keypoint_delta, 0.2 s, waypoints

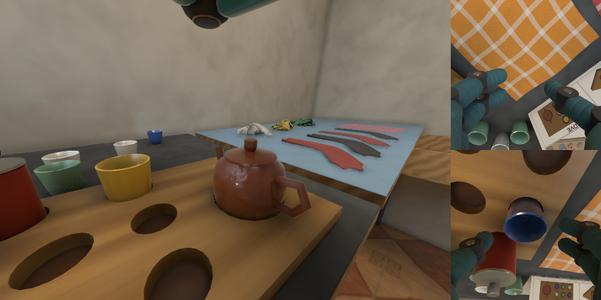R -191 65 43, -30 93 22, -58 0 -82, 67, tips 0 -43 146, 12 41 147, -12 42 147. L -421 -32 12, -1 100 1, -99 -1 15, 38, tips 0 28 146, 12 -27 147, -12 -27 147. Base. Head -35 17. Camera 943, 0 29 96, 100 0 0

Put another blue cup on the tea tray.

R500469501503500504497500496i500500500m500501501 L500500500496500501504500499t500500500i500499501m500500500 B500500500 E501500
